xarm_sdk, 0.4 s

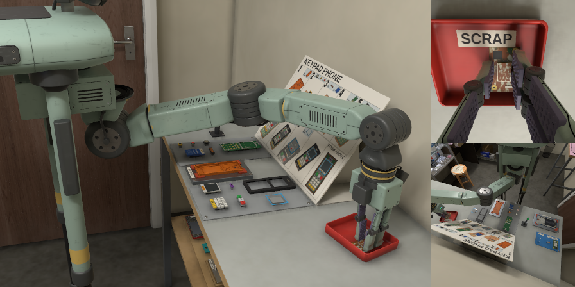R 642 -502 874, 4 -1 -100, 9 -100 1, 21. Base. Camera 26 -1025 1420, 40 81 -42, 90 -43 3
arm.set_servo_cartesian([642.2, -501.9, 873.9, 179.2, -2.5, 5.0])
arm.set_gripper_position(152)
base.move(0.0, 0.0, 0.0)

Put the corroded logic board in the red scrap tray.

arm.set_servo_cartesian([638.3, -494.1, 900.4, 178.1, -3.4, 4.1])
base.move(0.0, 0.3, 0.0)
